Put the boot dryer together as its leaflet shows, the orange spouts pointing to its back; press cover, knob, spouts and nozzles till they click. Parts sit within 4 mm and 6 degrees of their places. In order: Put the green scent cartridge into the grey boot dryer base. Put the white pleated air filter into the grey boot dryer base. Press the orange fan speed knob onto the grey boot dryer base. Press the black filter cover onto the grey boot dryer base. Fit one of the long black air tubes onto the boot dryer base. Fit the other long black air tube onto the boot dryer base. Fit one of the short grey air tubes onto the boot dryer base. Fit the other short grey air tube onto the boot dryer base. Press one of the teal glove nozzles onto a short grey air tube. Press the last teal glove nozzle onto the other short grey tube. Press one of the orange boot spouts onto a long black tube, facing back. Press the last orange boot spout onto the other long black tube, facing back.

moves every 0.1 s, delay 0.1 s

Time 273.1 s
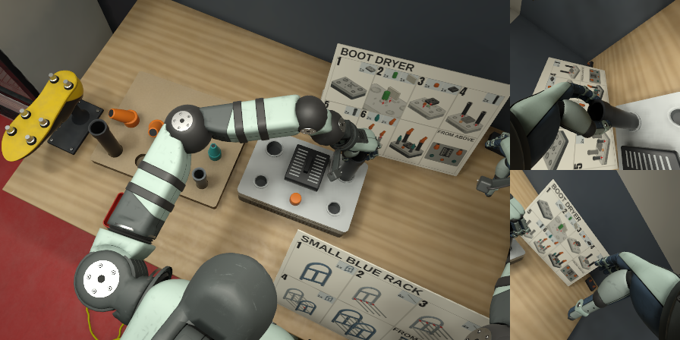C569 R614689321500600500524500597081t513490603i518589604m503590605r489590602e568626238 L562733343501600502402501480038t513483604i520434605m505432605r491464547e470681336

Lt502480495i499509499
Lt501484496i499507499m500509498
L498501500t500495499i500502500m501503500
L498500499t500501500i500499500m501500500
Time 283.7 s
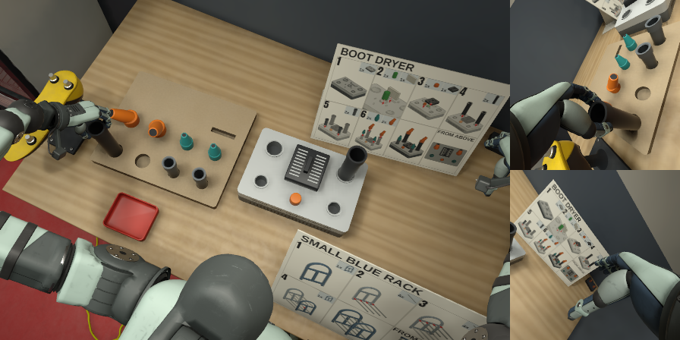C569 R614689321500600500524500597081t513490603i518589604m503590605r489590602e568627239 L406742365501600500425501434039t512487604i520436605m505435605r492465548e377657289

L500499498t502477495e489520495
L500499498t502480495e490521495
Lt502481496i499510498m500510497e492520497
Lt502482497i499509499m500509498e493520498
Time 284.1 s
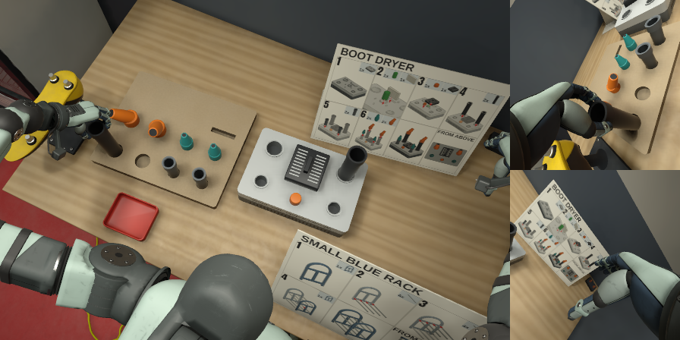C569 R614689321500600500524500597081t513490603i518589604m503590605r489590602e568627239 L406742365501600500425501434038t513486605i520437605m505435605r492464547e373666287

Lt501483497i499508499e494520500
Lm500508498e495520501
Lt501484497i499508499e495520500
L500500498t501485497m500507498e496518500
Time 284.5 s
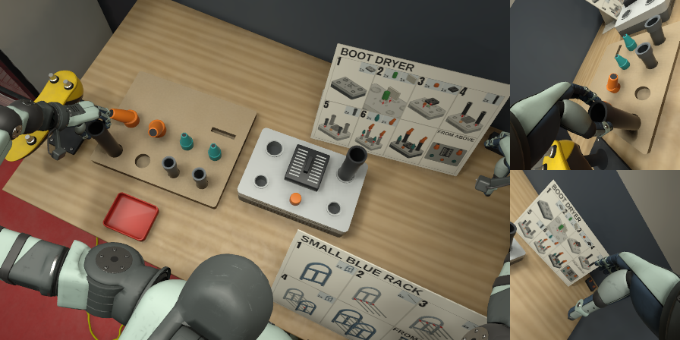C569 R614689321500600500524500597081t513490603i518589604m503590605r489590602e568627239 L406742365501600500425501434038t513486605i520436605m505435605r492464547e370674286

Li499507499e497517501
Le498519503
L500500498499499500500t501484497i499508498m500508498e498519503
L500498499t501482496i499509498m500509498e499513503
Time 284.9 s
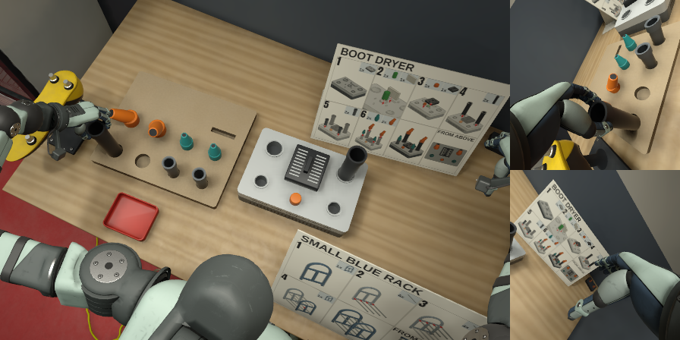C569 R614689321500600500524500597081t513490603i518589604m503590605r489590602e568627239 L406742365500600501425501434038t513486604i520436606m505435605r492464547e368682286

L500491499e500506503
L500482498t501480496i499510499m500510498
L499473494501502499500
L498469487502504498500
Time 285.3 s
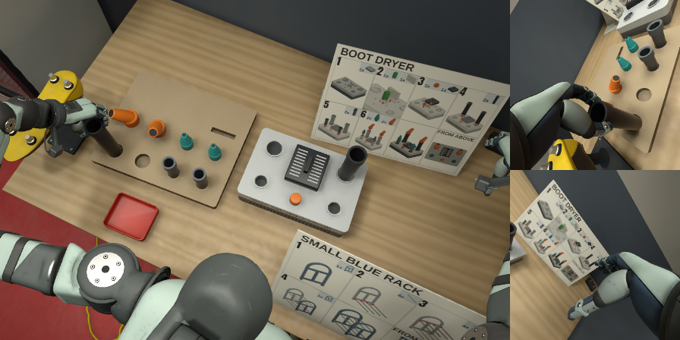C569 R614689321500600500524500597081t513490603i518589604m503590605r489590602e568627239 L405737365501600500425501434038t513486604i520436605m505435605r492464547e368685286

L497468474504507496500i499510498
L499469463505510494500t501482497i499509498m500509498
L506470457506513492500t501484497i499508498
L517473457505513492500m500508498
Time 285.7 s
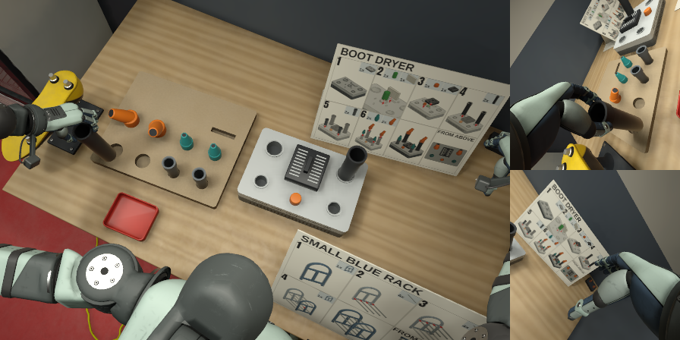C569 R613689321500600500524500597081t513490603i518589604m503590605r489590602e568627239 L405724354508600506418510443038t512486605i520437605m505435605r492464547e367684277

L527475461504512492500t501484497i499507499
L535476467503510493500
L542477474502509494500t502482497i499508499
L545479479502507495500
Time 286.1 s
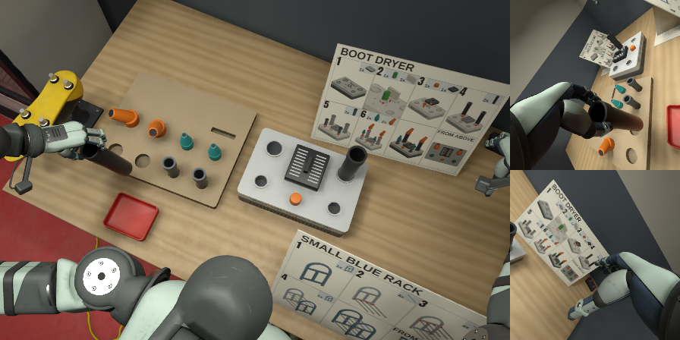C569 R614689321500600500524500597081t513490603i518589604m503590605r489590602e568627239 L417713338520598510412522458038t512486605i520437605m505435605r492464547e366688265

L548481484502505496500
L550482488501504497500t501483497
L551484492t501484497
L551486496500501498500
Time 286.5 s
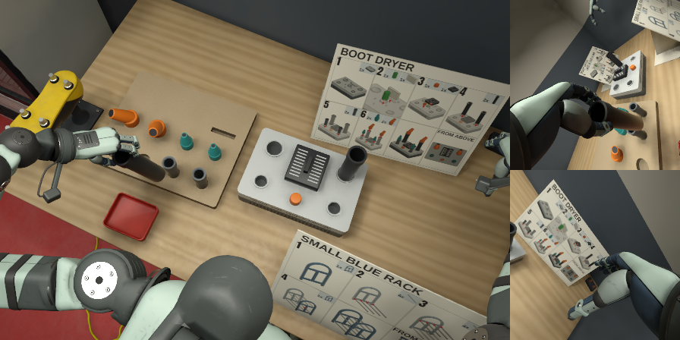C569 R614689321500600500524500597081t513490603i518589604m503590605r489590602e568627239 L438706332525596510410526465038t513486605i520436605m505435605r492464547e366692270

L553487500500500499500
L554489502500499500500
L553492505499498501500
L553494508499497501500
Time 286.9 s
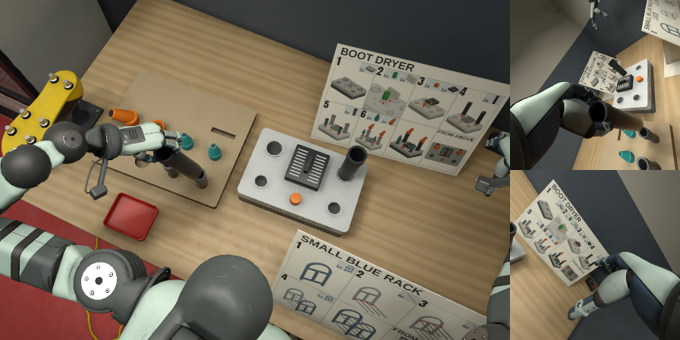C569 R614689321500600500524500597081t513490603i518589604m503590605r489590602e568627239 L460701333524597510410526464038t513486605i520437605m505435605r492464547e369689292

L553496511499496502500e541480565
L553499514499495503500e546474556
L551502516499494504500e551472547
L550506518498493504500e552473538
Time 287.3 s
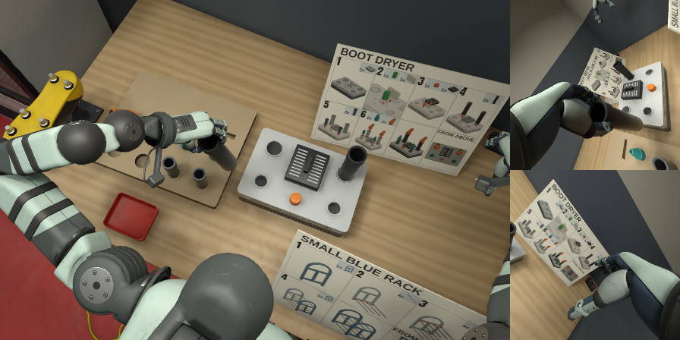C569 R614689321500600499524500597081t513490603i518589604m503590605r489590602e568627239 L483700338520598509412521458038t513486605i520437605m505435605r492464547e386680319

L548509521498493505500e550471528
L545513525498492506500e551476523
L541519528497490506500e551484520
L537523529496490506500e549488515
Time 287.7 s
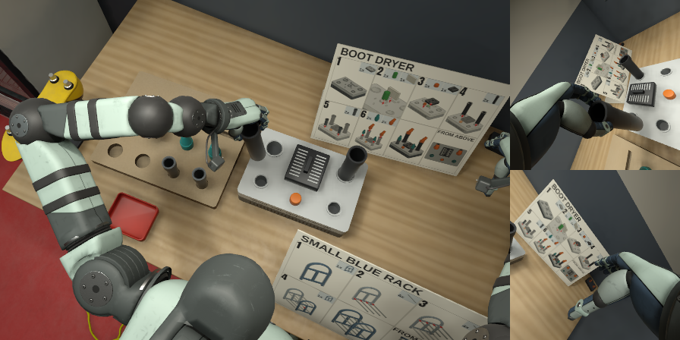C569 R614689321500600500524500597081t513490603i518589604m503590605r489590602e568627238 L502705348511599507416512448038t513486605i520437605m505435605r492464547e408669332

L531526529496490506500e544494512
L524527527496491505500
L514524521497493503500
L506517513498495502500
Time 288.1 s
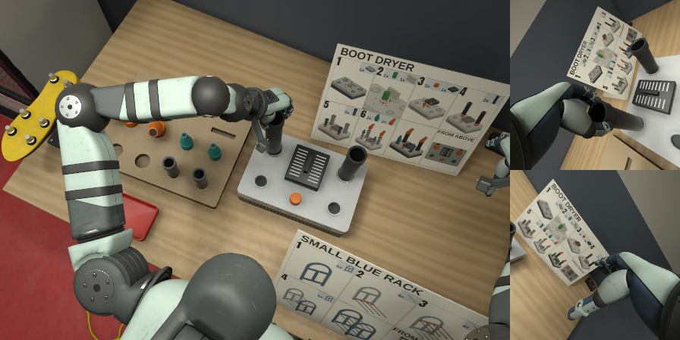C569 R614690321500600500524500597081t513490603i518589604m503590605r489590602e568627238 L515717359501600501423502436038t513486605i520437605m505435605r492464547e428665337

L501508505
hold
hold
hold
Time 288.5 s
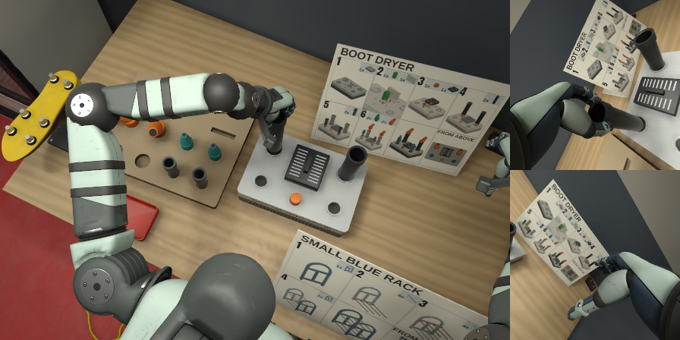C569 R614689321500600500524500597081t513490603i518589604m503590605r489590602e568627238 L516720362500600500425500434038t513486605i520437605m505435605r492464547e431667339

L499499500
hold
L499500499
L499502499
L500503499
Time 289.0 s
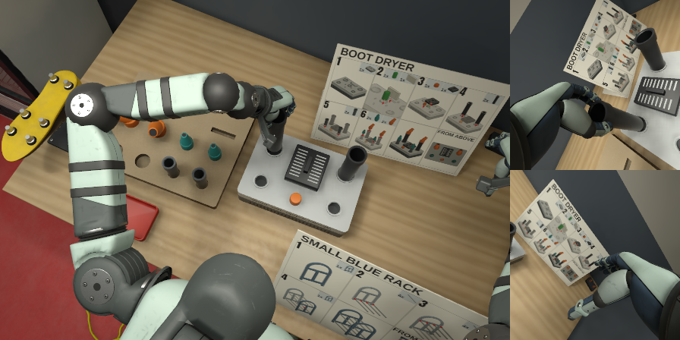C569 R614689321500600500524500597081t513490603i518589604m503590605r489590602e568627238 L516720362500600500425500434038t513486605i520437605m505435605r492464547e431667339

L501504500
L501504500
L501504499500500501500
L501504499
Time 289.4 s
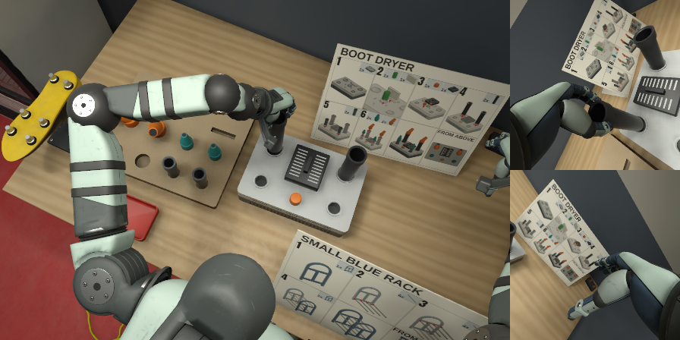C569 R614689321500600500524500597081t513490603i518589604m503590605r489590602e568627238 L516722362500600500425500434038t513486605i520437605m505435605r492464547e431668339

L500505499
L499505499
L499506499
L499507499
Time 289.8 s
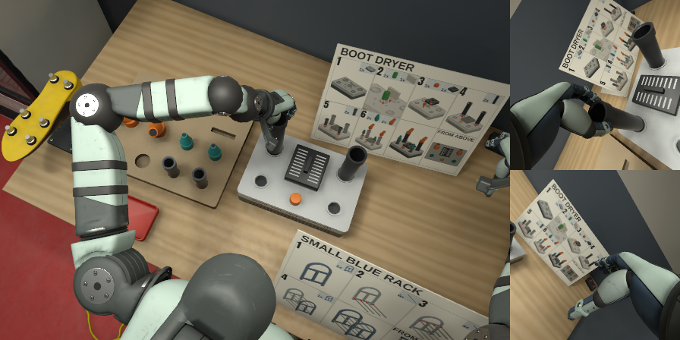C569 R614689321500600500524500597081t513490603i518589604m503590605r489590602e568627238 L517724362499600500425499434038t513486605i520437605m505435605r492464547e432669339

L499511499
L499515499
L500517499
L499516499
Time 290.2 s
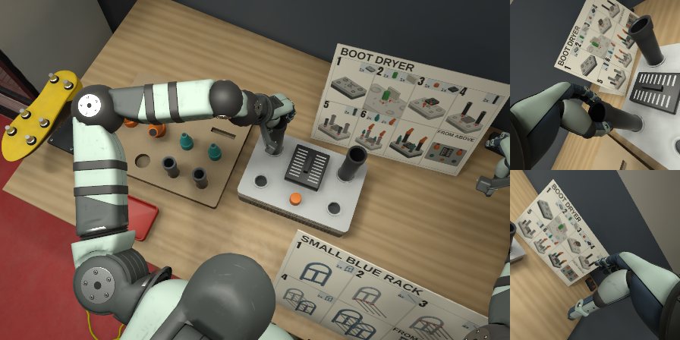C569 R614689321500600500524500597081t513490603i518589604m503590605r489590602e568627238 L517729362499600500425499434038t513486605i520437605m505435605r492464547e432671340

L499509499
hold
hold
Lt500483496i498508498m501508498
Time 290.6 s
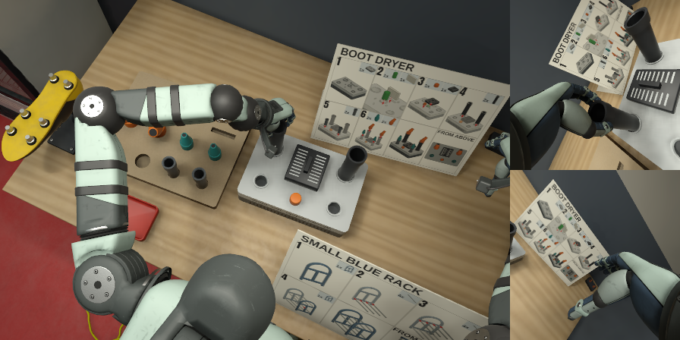C569 R614689321500600500524500597081t513490603i518589604m503590605r489590602e568627238 L517733362500600500425500434038t513487605i520437605m505435605r492464547e432673340

Lt500488498i499506499m501506499
L499501499t500496500i500502500m500502500
L499500499t501500500i501499500m499500500
Li500499500m499499500
Lt501500500i500499500m500499500
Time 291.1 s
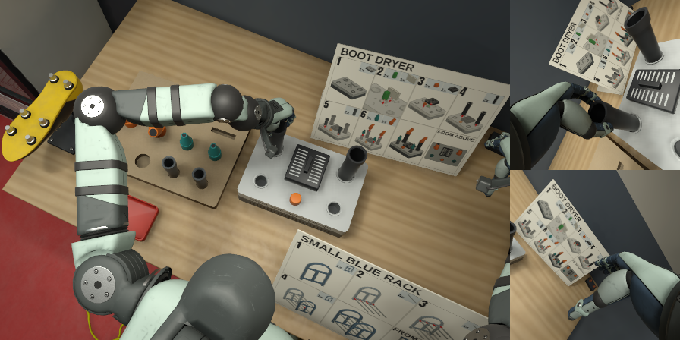C569 R614689321500600500524500597081t513490603i518589604m503590605r489590602e568627238 L517733362499600500425500434041t513488605i520436605m505435605r492464547e432673340

L499499499t500501500i500498500m500498500
Lt500503500i500496500m500496500
L499499499t499507500i500492500m500493500r500501503
L499497499t499509500i500490500m500491500r500501504
L499491499t500510500i500489500m500489500r500501504
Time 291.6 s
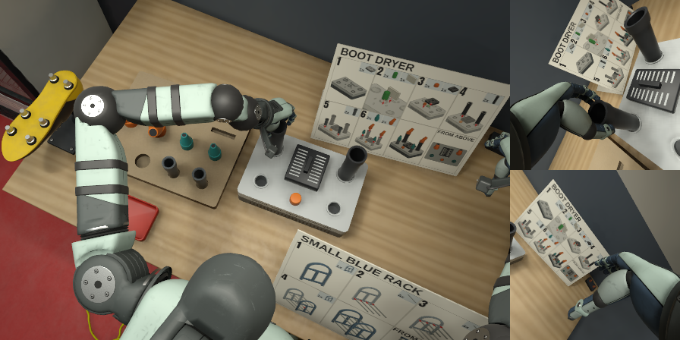C569 R614689321500600500524500597081t513490603i518589604m503590605r489590602e568627238 L517733362499600500425499434051t513493605i520430605m505429605r492465548e432673340

L498483499t500510500i500489500m500489500r500501505
L495475497501501500500t500508500i499492500r500501504e497491497
L490471494501503500500r500500504e491491496
L479476489500506500500r500500502
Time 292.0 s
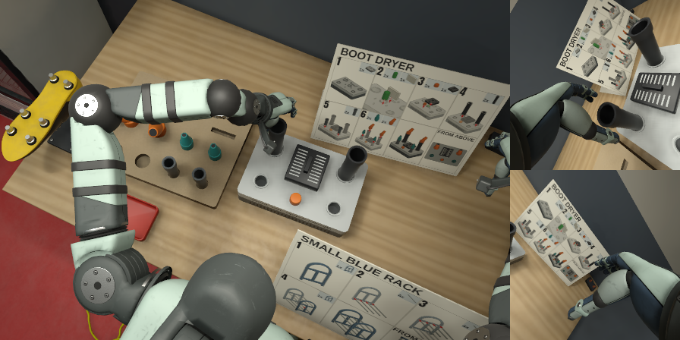C569 R614689321500600500524500597081t513490603i518589604m503590605r489590602e568627238 L516725362499600501424500435075t513504605i520417605m505417605r492466554e431670339

L468483485500509500500
L459494481500512499500
L455504479499514500500
L455511479499514500500
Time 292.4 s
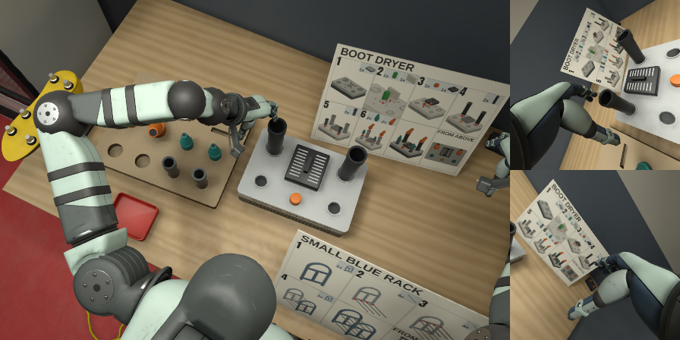C569 R614689321500600500524500597081t513490603i518589604m503590605r489590602e568627238 L502720355500600501415501447076t512505605i520417605m505417605r492466555e417669336

L457516480500513500500
L458522480500513500500
L460525481500512500500
L462529482499511500500
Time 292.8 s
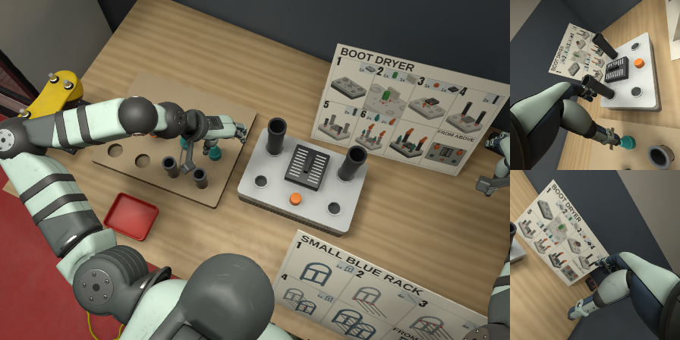C569 R614689321500600500524500597081t513490603i518589604m503590605r489590602e568627238 L483728347500600501407501464076t512505605i520417605m505417605r492466555e396677327

L466532483499511501500
L472535486500509501500
L479535490500506500500
L488528494500504500500
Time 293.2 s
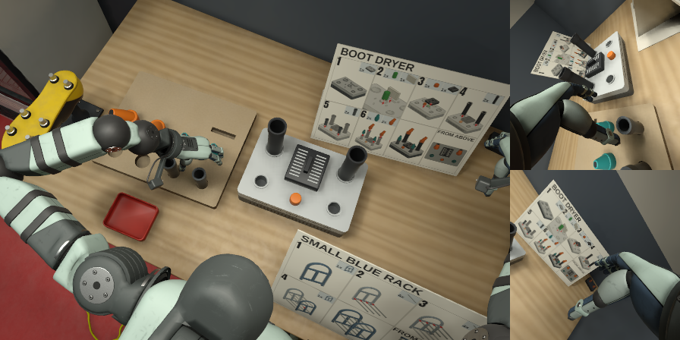C569 R614689321500600500524500597081t513490603i518589604m503590605r489590602e568627238 L470742341500600500402500478076t512505605i520417605m505417605r492466555e383687316

L494519497
L498509498
hold
hold
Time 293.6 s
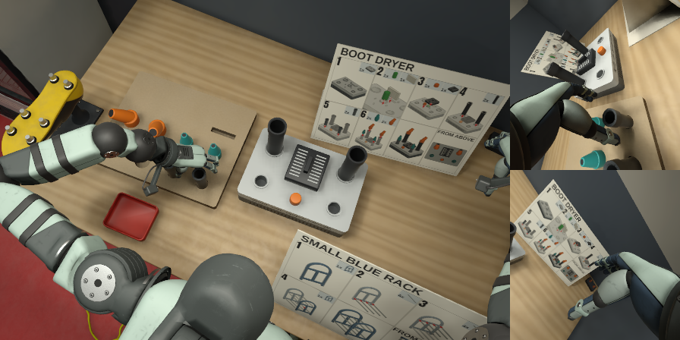C569 R614689321500600500524500597081t513490603i518589604m503590605r489590602e568627239 L467749340500600500402500480076t512505605i520417605m505417605r492466555e380690313

L500500499
L500506500t500496500i500503500m500504500
L499513501t500493500i500507500m500507500
L499518502t500490500i500510500m500510500
L499519502t500489500i500510500m500511500
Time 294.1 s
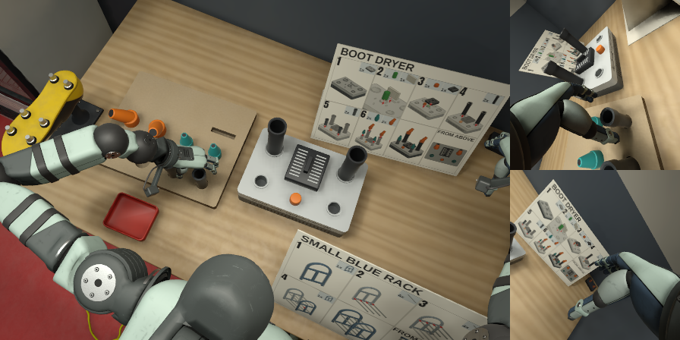C569 R614689321500600500524500597081t513490603i518589604m503590605r489590602e568627239 L467751340500600500402500480069t513502605i519420606m505420605r492466555e380690313

L499518500t500489500i500511500m500511500
L500515499t500490500i500511500m500511500
L500509499t500490500i500511500m500511500
Lt500490500i500505500m500505500
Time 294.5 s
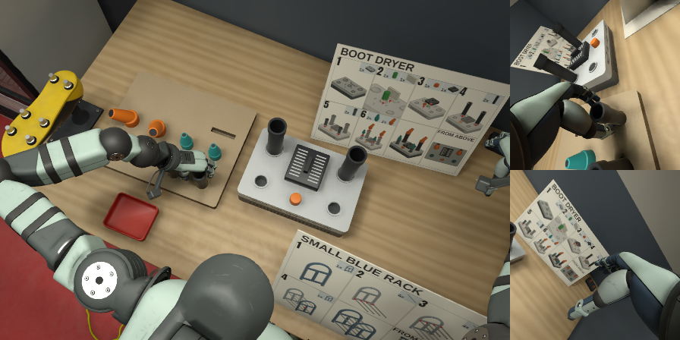C569 R614689321500600500524500597081t513490603i518589604m503590605r489590602e568627239 L467759341500600500402500480044t513489605i519433606m505433605r492466555e381692314

Li500505500m500505500
Lt500500499i500504500m500501500
Lt501488497i500509498m500509497r500500499
Lt502473491i499515496m500515495r500500497
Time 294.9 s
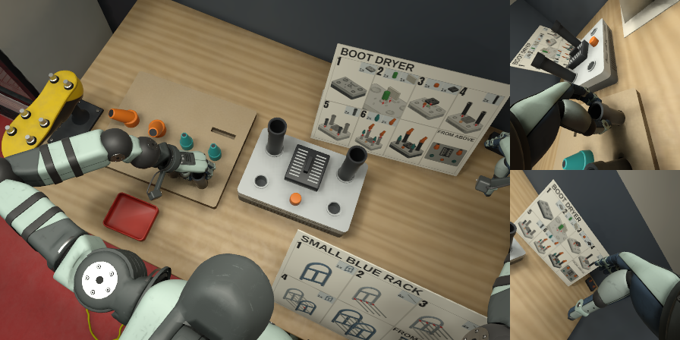C569 R614689321500600500524500597081t513490603i518589604m503590605r489590602e568627238 L467760341500600500402500480031t513483605i520439606m505438606r492466555e381692314

Lt503467488i498516495m500516494
Lt503470489i498514496m500514495
L500498499t503473491r500500498
L500491499t503476493i499512497m499513496r500500498
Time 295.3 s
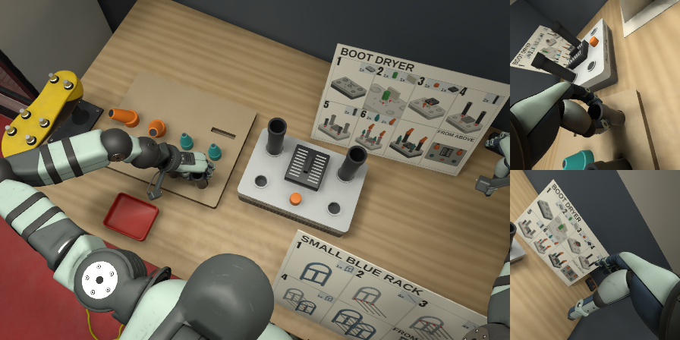C569 R614689321500600500524500597081t513490603i518589604m503590605r489590602e568627238 L467760341500600500402500480028t513481604i520442605m506440605r492466553e381692314

L501483499t502479494i499511497m499511496r500500498
L502473498t502483496i499508498m499509497r500500498
L504464497500501500500t501488497i499506499m500507498r500500498
L511457496500503500500t501491498i499505499m500506498r500500498
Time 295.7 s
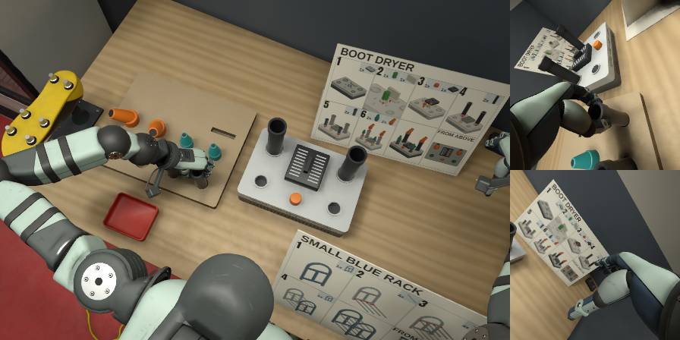C569 R614689321500600500524500597081t513490603i518589604m503590605r489590602e568627238 L467754341500600500402500480028t513482604i520442605m505440605r492466550e380691313

L519455494500505500500t501491498i499504499r500499498
L529458492500508500500t501489498i499506499e522484524
L536463490500509500500t501484496i499508498m500508497
L542470489499511500500t501480495i499509498m500510497r500499499
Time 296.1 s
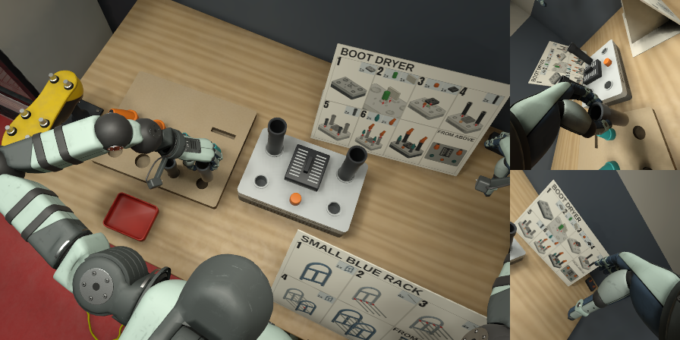C569 R614689321500600500524500597081t513490603i518589604m503590605r489590602e568627239 L475736339501600501401501488029t513483604i520442605m505441605r492465548e386685319

L546475488500512500500
L548481487500513500500t501480495i499509498
L549485487500513500500e548484525
L550490487500513500500e551488522
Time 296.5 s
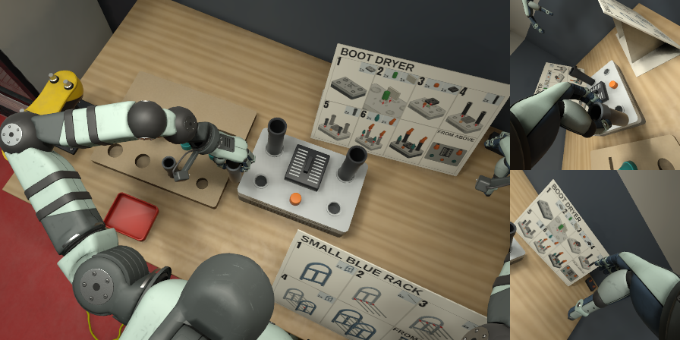C569 R614689321500600500524500597081t513490603i518589604m503590605r489590602e568627238 L494725334500600500400500505028t513482604i520442605m505441605r492464547e402675331

L551494487500513500500t501482496r499499500e554489518
L551497487501513499500t501483496i499508498m499509497e553492514
L551499487501513499500t501484496e554495510
L550503486500513499500t501485497i499507498m500508498e555498506
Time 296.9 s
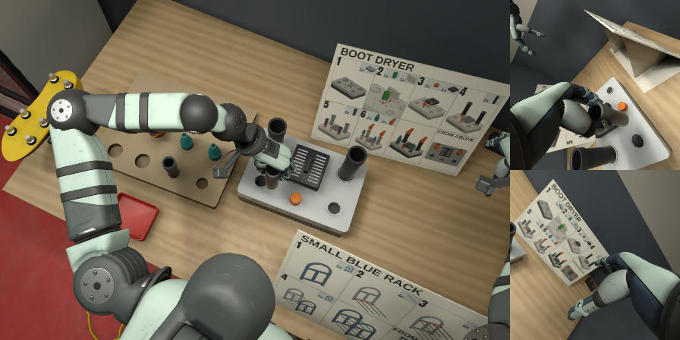C569 R614689321500600500524500597081t513490603i518589604m503590605r489590602e568627238 L515722329500600500403500524028t513482604i520442605m505441605r491464547e425670339

L550506487500514500500t501486497e557499502
L549510487500513500500e556503499
L547515488500512499500m500507498
L542521489500511499500i499506499
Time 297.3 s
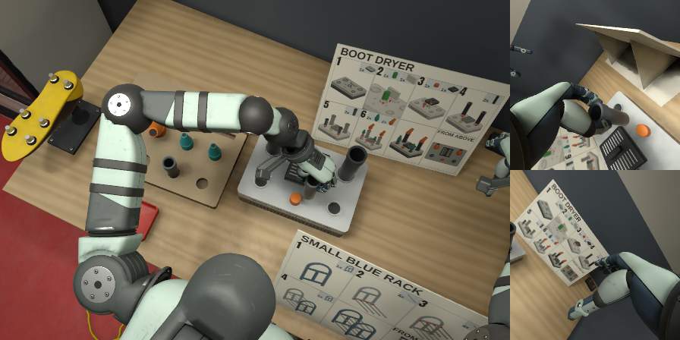C569 R614689321500600500524500597081t513490603i518589604m503590605r489590602e568627238 L537725323500600500410500543029t513483604i520442605m506441606r491463547e448670340

L535524491501509499500
L521523494501506500500
L509518497
L501510499500501499500t501487497
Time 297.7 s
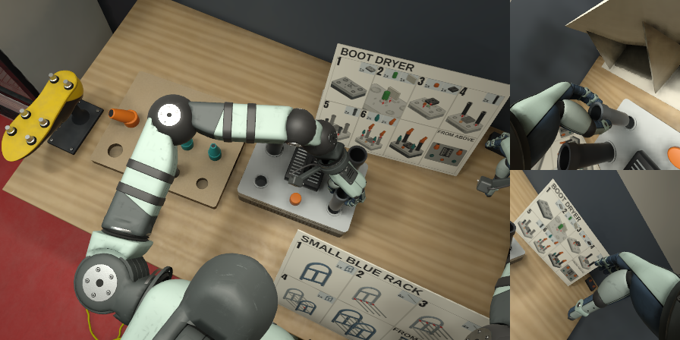C569 R614690321500600500524500597081t513490603i518589604m503590605r489590602e568627238 L553735320500600500416499555029t513483604i520442606m506441606r491463547e466674336

hold
hold
hold
Lt502486497
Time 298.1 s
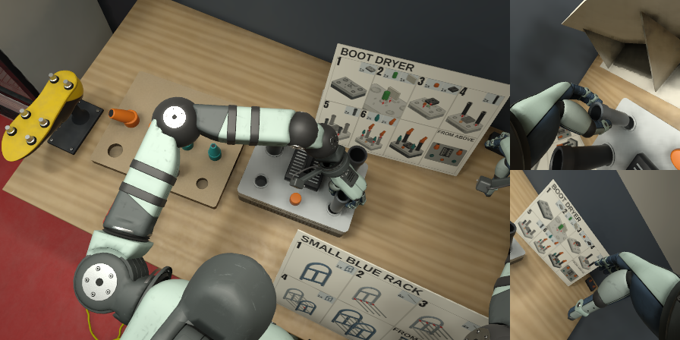C569 R614689321500600500524500597081t513490603i518589604m503590605r489590602e568626238 L553737319500600500417500555029t513483604i520442606m506441606r491463547e466675337

hold
hold
hold
L497499500
